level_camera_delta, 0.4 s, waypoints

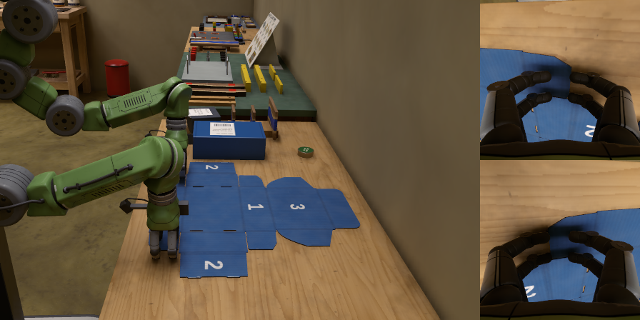R -144 602 819, -1 98 20, -6 -20 98, 25, tips 18 -21 130, 18 20 131, -18 20 131, -18 -21 130. L -166 602 1161, 2 98 -20, -6 20 98, 25, tips 18 21 130, 18 -20 131, -18 -20 131, -18 21 130. Base. Camera 603, 2 42 91, 100 -4 0

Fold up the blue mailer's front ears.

R499476510501500501488t500502501i500500500m500500500r500501500 L501476489499500500489t500499501i500500500m500500500r500500500 B500500500
